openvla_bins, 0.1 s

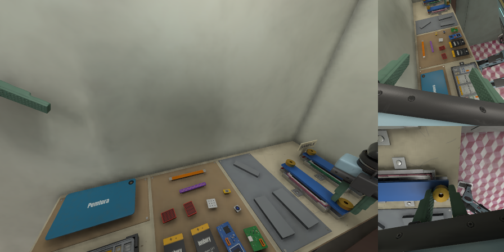R 416 203 355, 0 87 49, 48 43 -76, 28. L -253 9 185, 80 43 42, -3 73 -69, 110. Base. Camera 397, 0 -87 -49

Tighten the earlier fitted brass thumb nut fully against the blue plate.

128 128 128 128 128 128 35 128 128 128 128 128 128 255 128 128 128
